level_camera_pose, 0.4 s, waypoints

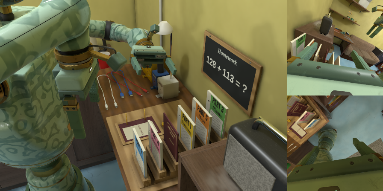R -136 341 440, 0 100 0, -9 0 -100, 110. L 21 415 747, 27 14 -95, -93 -21 -29, 110. Base. Camera 738, -3 56 83, 100 5 0
R466585360500600500491500400110 L505604437527514405407479471110 B500500500

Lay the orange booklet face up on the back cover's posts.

L505611441530526408405499469110
